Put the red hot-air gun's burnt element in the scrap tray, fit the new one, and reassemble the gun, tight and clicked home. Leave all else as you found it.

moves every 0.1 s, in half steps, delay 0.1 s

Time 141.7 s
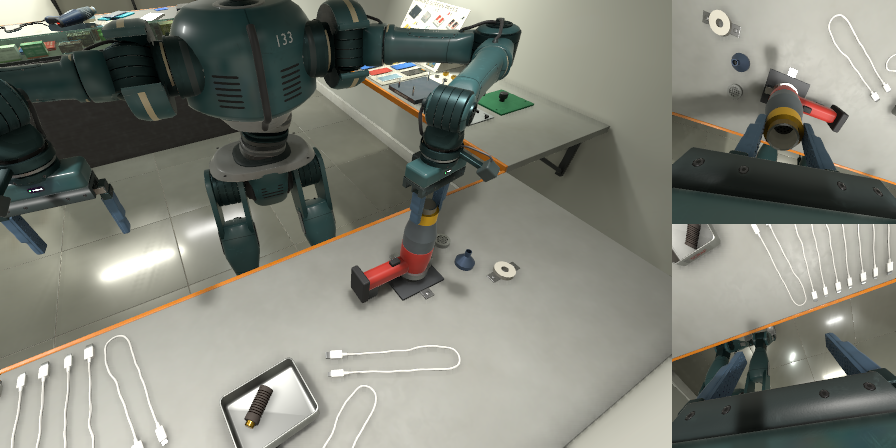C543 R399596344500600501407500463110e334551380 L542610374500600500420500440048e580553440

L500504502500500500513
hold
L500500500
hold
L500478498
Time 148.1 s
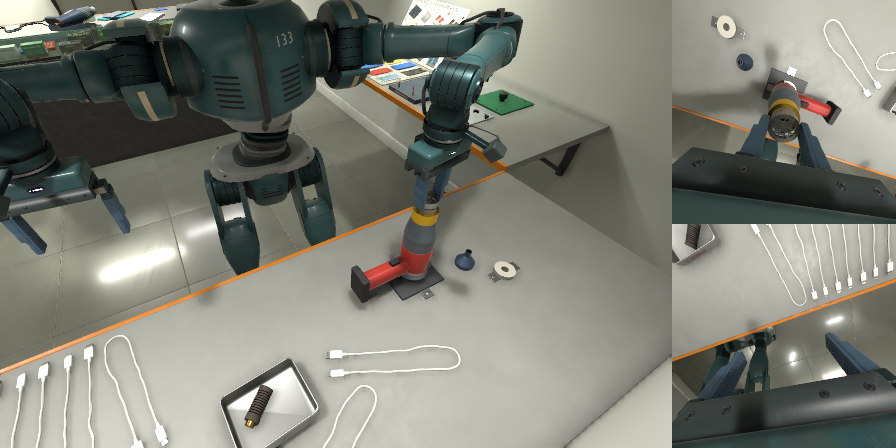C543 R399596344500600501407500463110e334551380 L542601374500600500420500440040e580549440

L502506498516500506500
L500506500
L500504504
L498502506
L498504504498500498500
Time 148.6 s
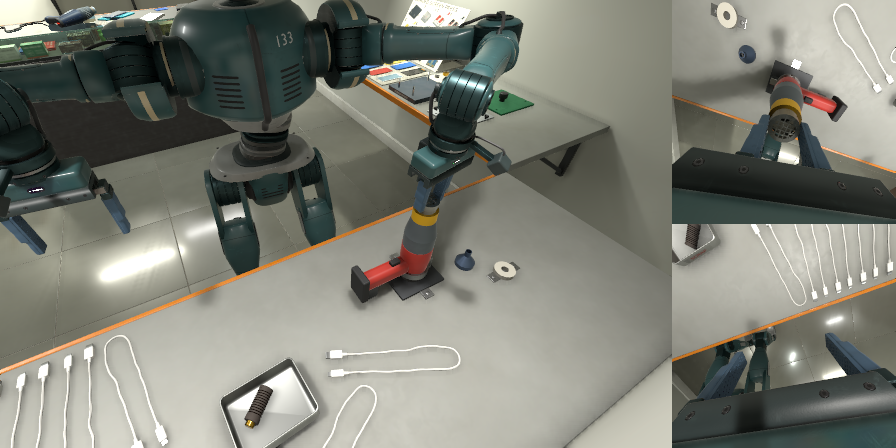C543 R399596344500600501407500463110e334551380 L542602374496599510420503440040e578550436

L498504502496500498500
L500506502490500496500
L500506502484500494500
L498502502488500496500
hold
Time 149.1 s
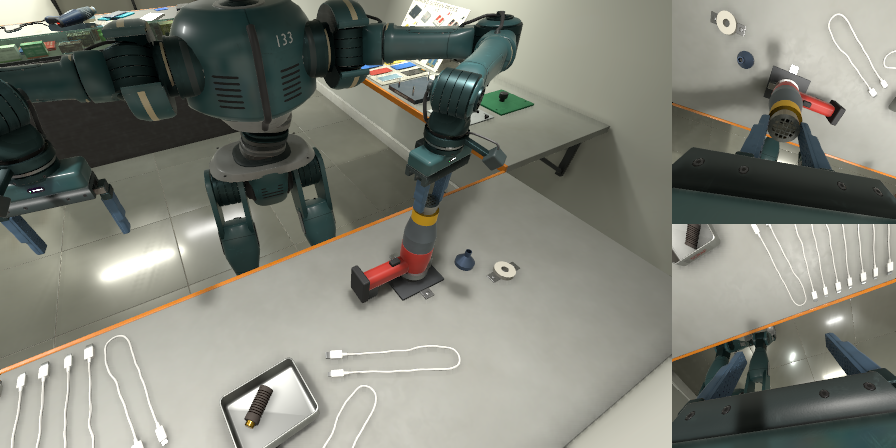C543 R399596344500600501407500463110e334551380 L542603374500600500420500440040e580550440

hold
L500514500
L500524500
L500520500
hold
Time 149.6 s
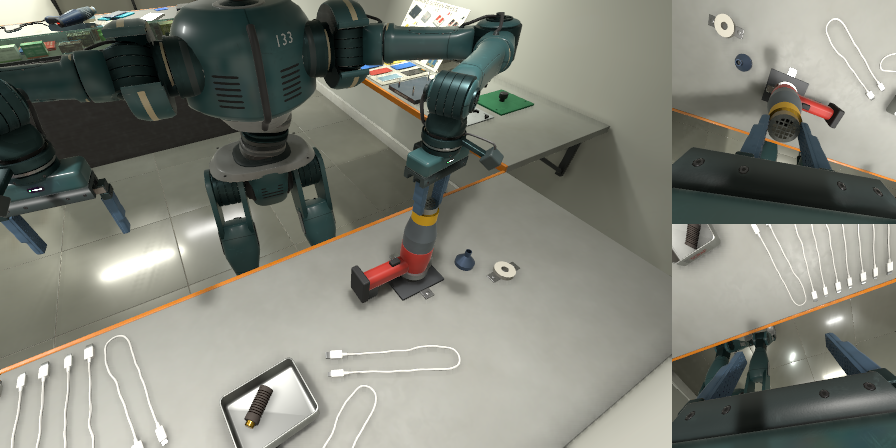C543 R399595344500600501407500463110e334551380 L542605374500600500420500440040e580551440

hold
L500510502
L500504502502500500513
L500502502
hold
hold
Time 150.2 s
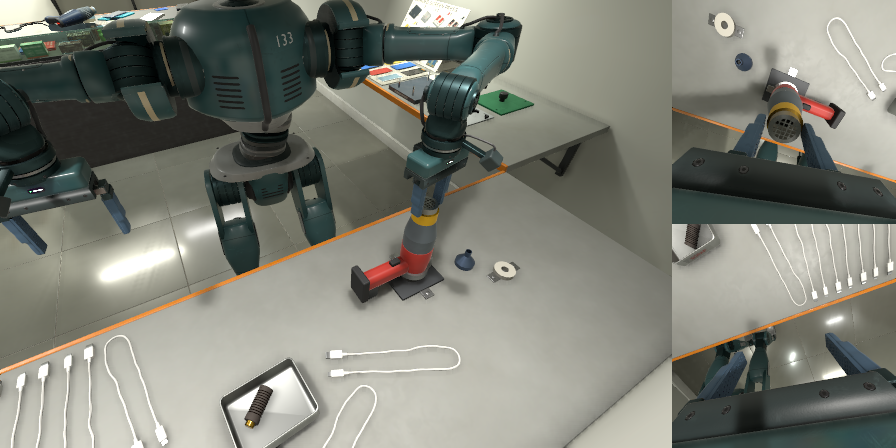C543 R399596344500600501407500463110e334551380 L542605374500600500420500440053e580551440

L500496500
L500480500
L502460500500500500509
L514438502
L532426506
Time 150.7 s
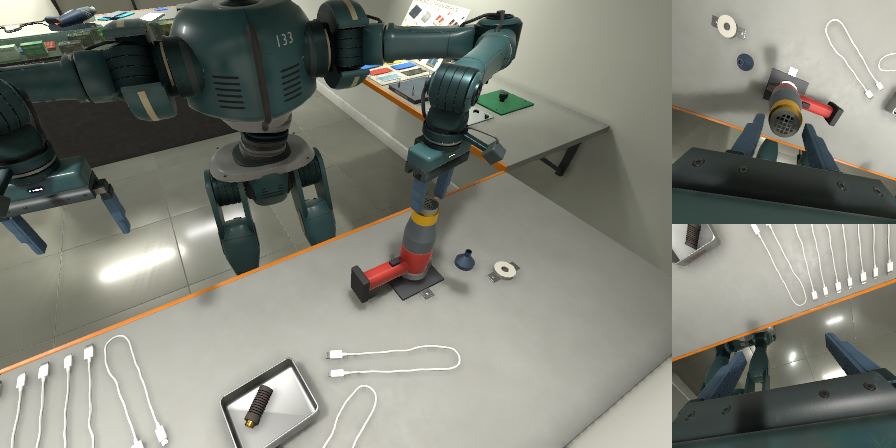C543 R399596344500600501407500463110e334551380 L542599375500600500420500440059e580548441

L560444514
L582476520e512498548
L586516520e512510548
L580548520500500500500e510518544
L566572516
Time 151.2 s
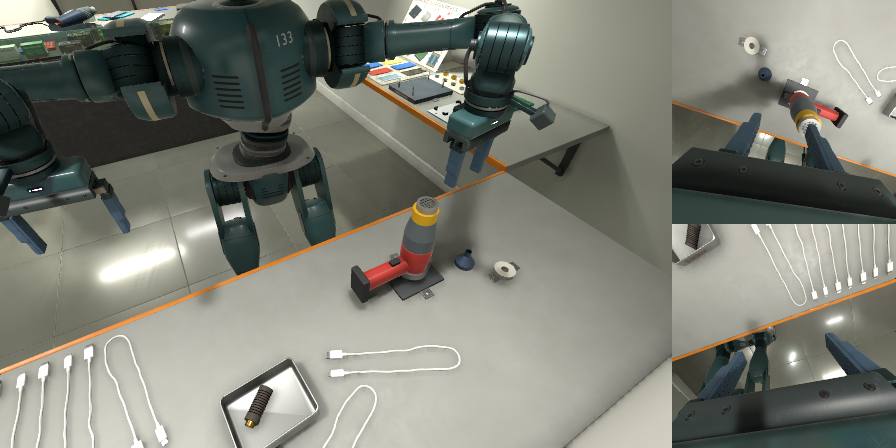C543 R399596344500600501407500463110e334551380 L561593379500600500420500440062e582549452

L556584514
L542590512
L532596510
L524598506
L518598504
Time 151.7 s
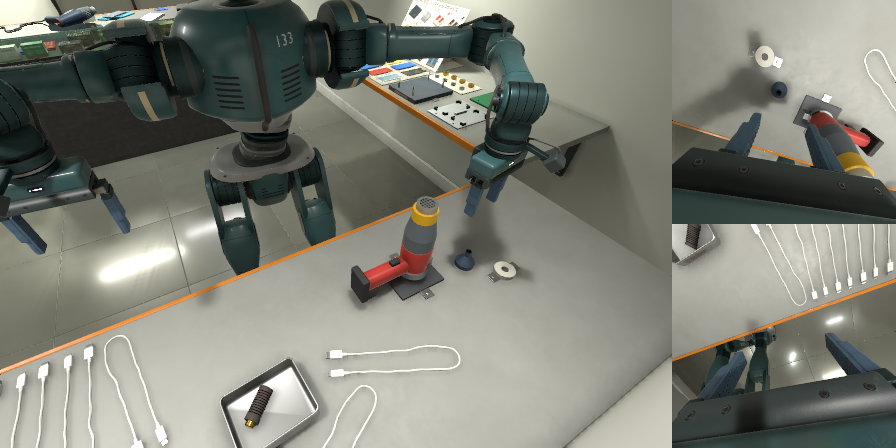C543 R399596344500600501407500463110e334551380 L573617382500600500420500440062e583557457

L514600504500500500500
L508598504
L504582502
L502562500e498510488
L502534500e498506488
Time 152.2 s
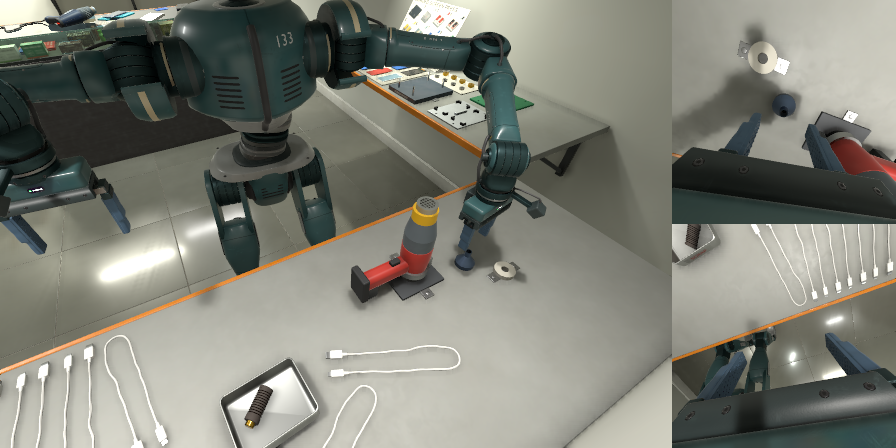C543 R399596344500600501407500463110e334551380 L576640383500600501420500440062e583563455

L500512500e500500498
hold
hold
hold
hold
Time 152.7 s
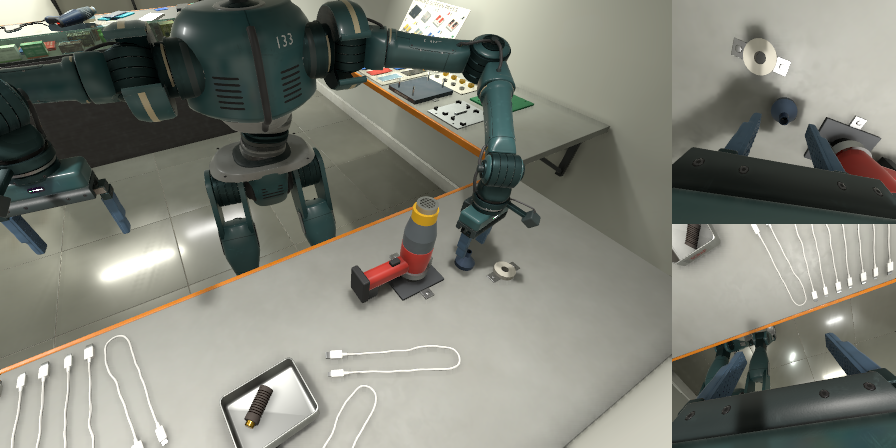C543 R399596344500600501407500463110e334552380 L576644383500600500420500440062e583563454

L502530500
L502560500
L500566500
L500554500
L502532500
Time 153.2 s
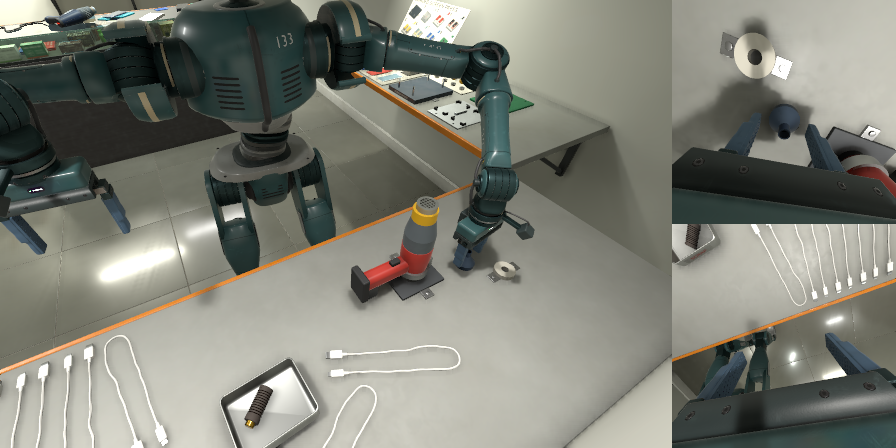C543 R399596344500600501407500463110e334552380 L576654382500600500420500440062e582567451

hold
L500500500
L498500500500500500472
L500500500
hold
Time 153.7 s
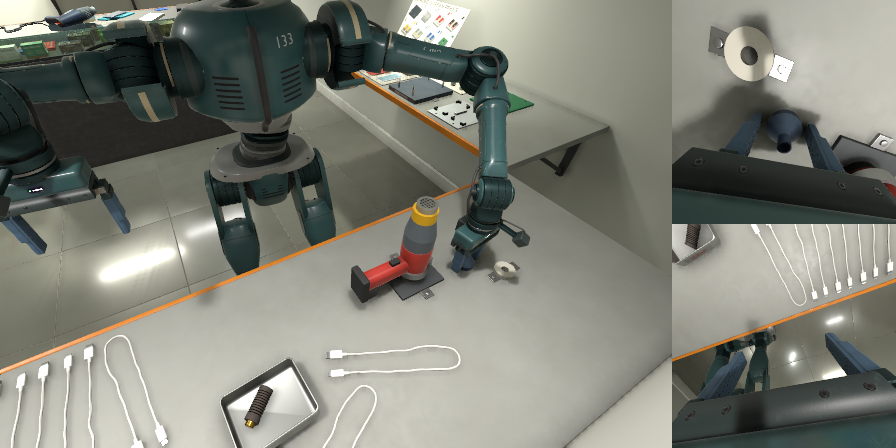C543 R399596344500600501407500463110e334552380 L576658382500600500420500440057e582569450

hold
hold
hold
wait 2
L500472500
L498442500
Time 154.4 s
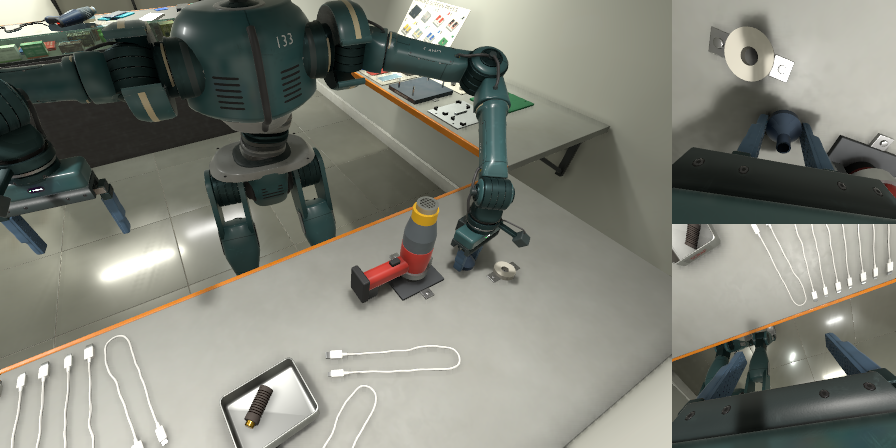C543 R399596344500600501407500463110e334552380 L577656383500600500420500440045e582568451

L498420498
L496406498
L494398498
L492398498
L488402496
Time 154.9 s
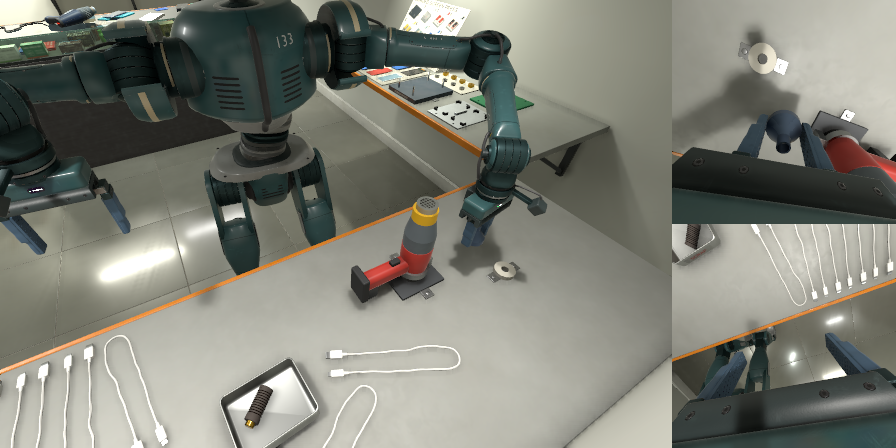C543 R399596344500600501407500463110e334552380 L576634382500600500420500440045e583562455

L484400494e500470504
L480400494e500468500
L474402492e498468492
L466408490e496468482
L458410488
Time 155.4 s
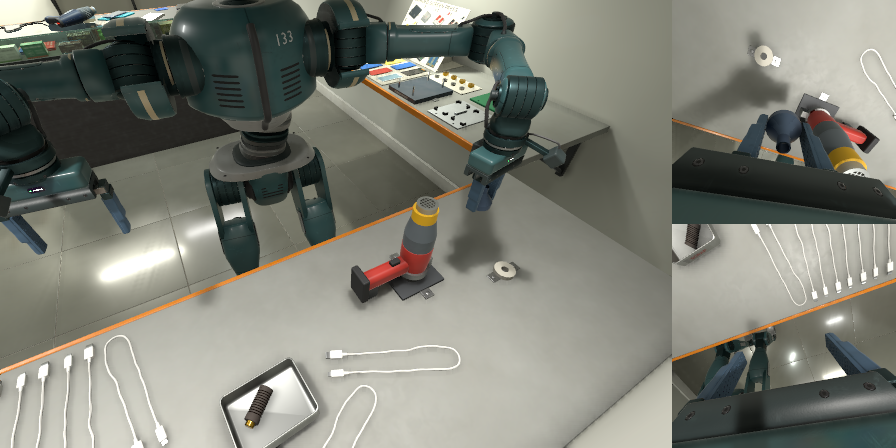C543 R399596344500600501407500463110e334551380 L569604381500600500420500440045e583552455

L446418486
L432432484
L418462480
L412492476
L426530480
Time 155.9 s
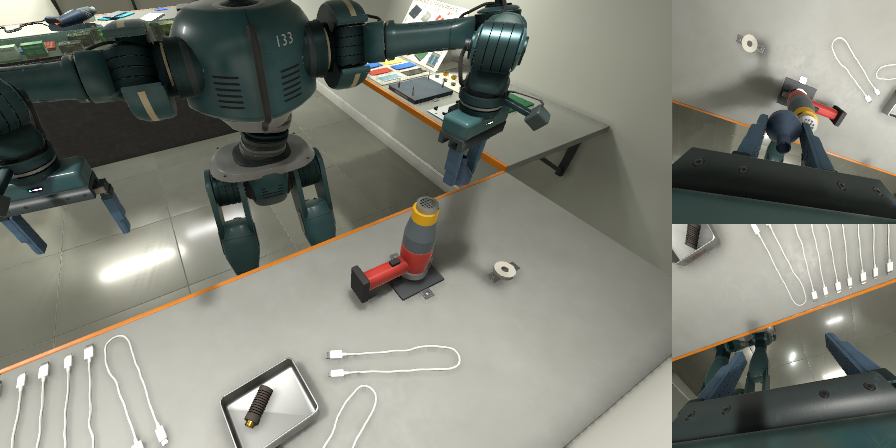C543 R399596344500600501407500463110e334551380 L549590376501600501420501440045e580546444

L446556486
L472554494
L490536498
L500518500
hold
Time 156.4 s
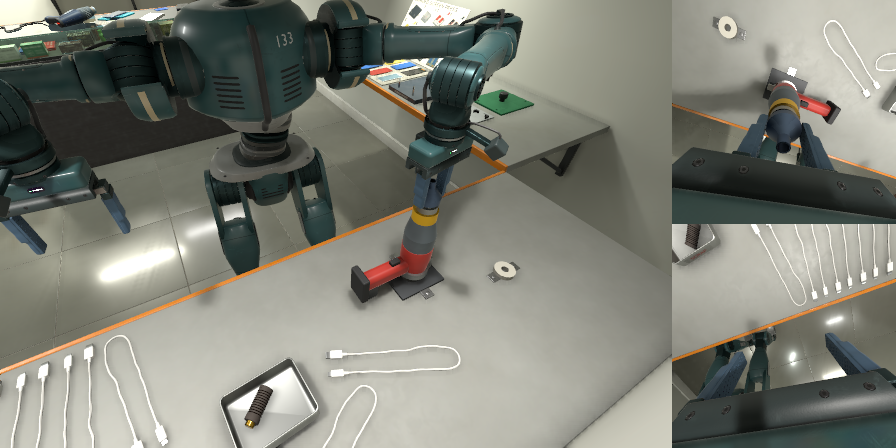C543 R399596344500600501407500463110e334551380 L542601374500600500420500440045e580550440

hold
L500500500
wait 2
L500504500
L500508500
L500510500
L500510500
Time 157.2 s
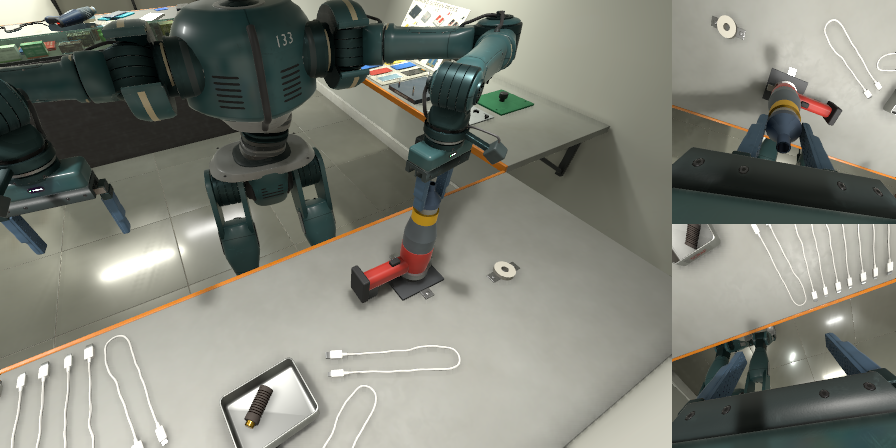C543 R399596344500600501407500463110e334551380 L542602374500600500420500440045e580550440

hold
L500504500
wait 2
L500516500
L500526500
L500526500500502500500
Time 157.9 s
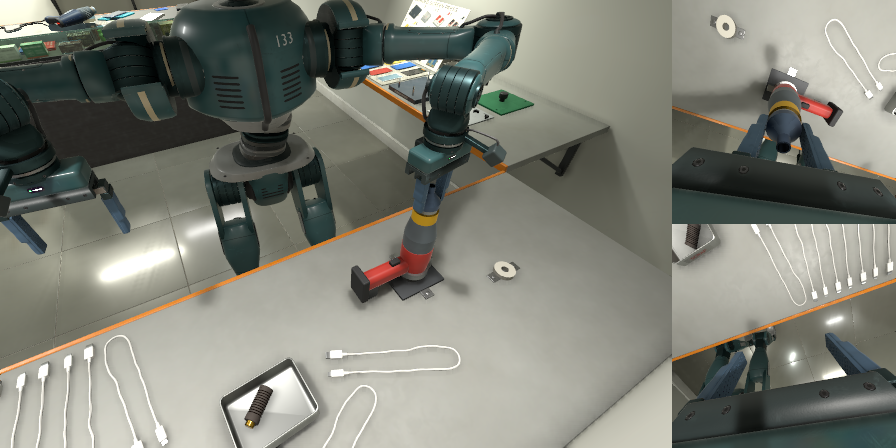C543 R399595345500600501407500463110e334551380 L542603374500600500420500440045e580551440

hold
hold
L500508500
L500504500500500500512e500492502
L500502500
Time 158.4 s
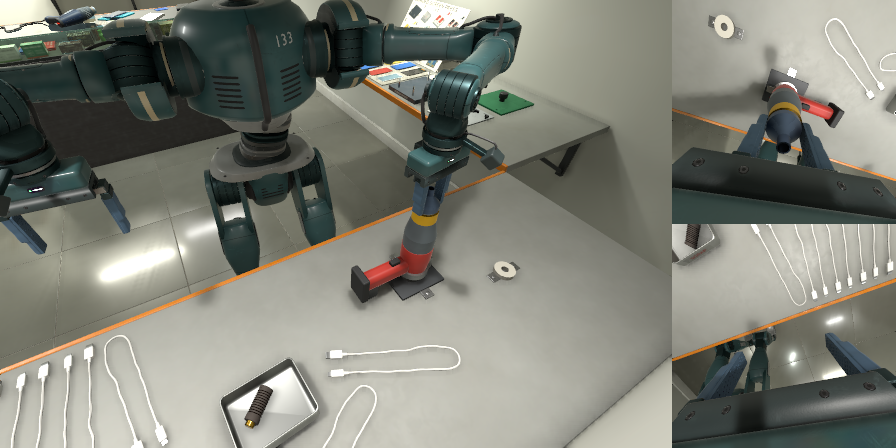C543 R399596344500600501407500463110e334551380 L542604374500600500420500440046e580551440

hold
hold
L500496500
L500480500
L500460500
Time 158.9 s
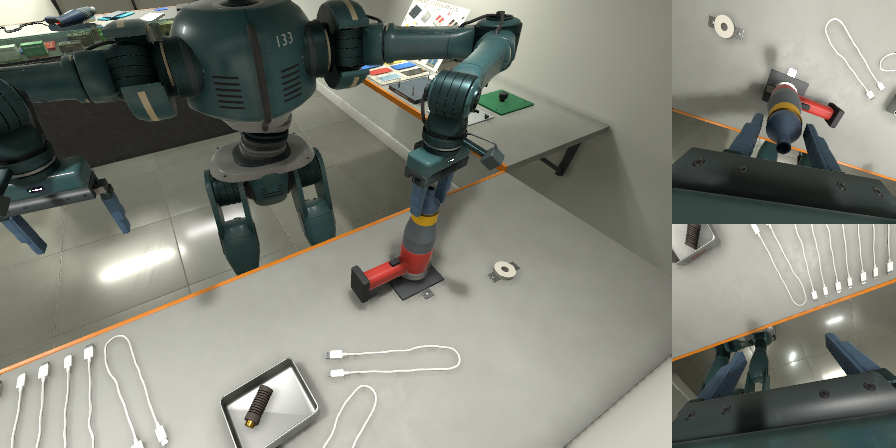C543 R399596344500600501407500463110e334551380 L542603374500600500420500440057e580550440

L500442500
L498432502
L484432514
L466440528
L448454544
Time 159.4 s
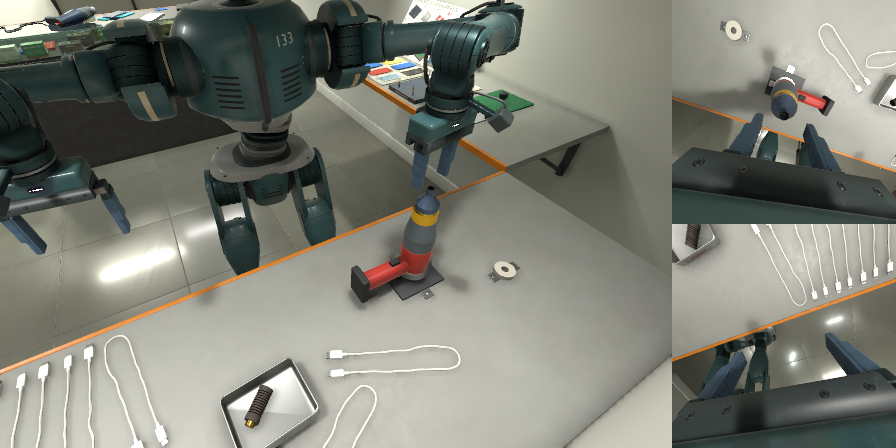C543 R399596344500600501407500463110e334551380 L540588376500600500420500440057e579545440

L440468550
L448484544
L464494532e496486500
L480498516
L494500504
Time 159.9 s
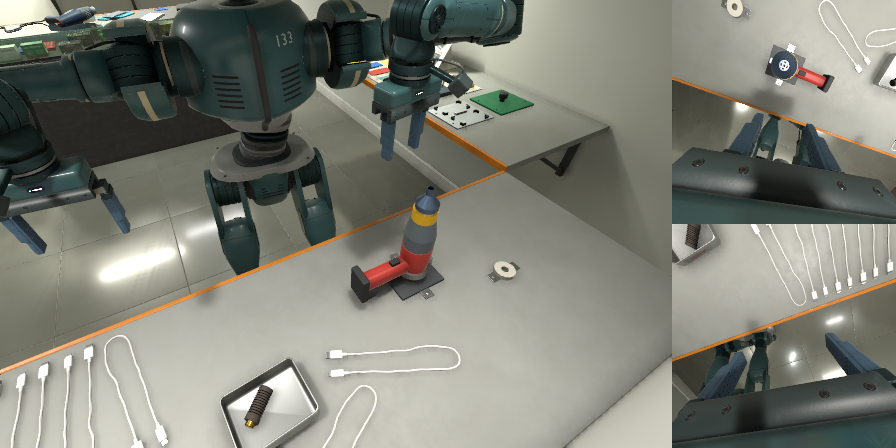C543 R399595344500600501407500463110e334551380 L527581387501600500420500440057e578541441

L500502500
hold
hold
hold
hold
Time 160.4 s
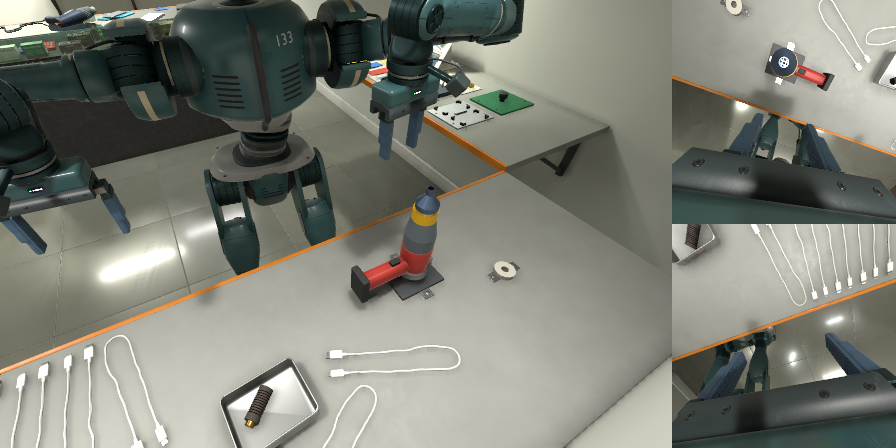C543 R399596344500600501407500463110e334551380 L527582387500600500420500440057e578540441

hold
hold
hold
hold
hold
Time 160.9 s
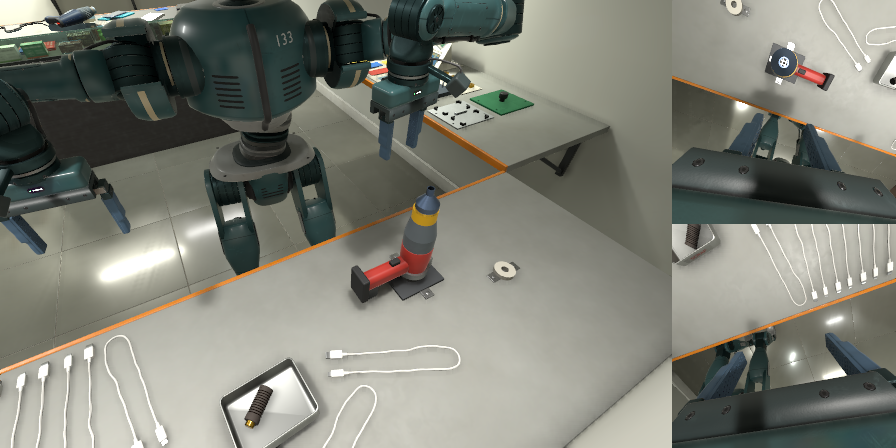C543 R399596344500600501407500463110e334551380 L527582387500600500420500440057e578540441

done
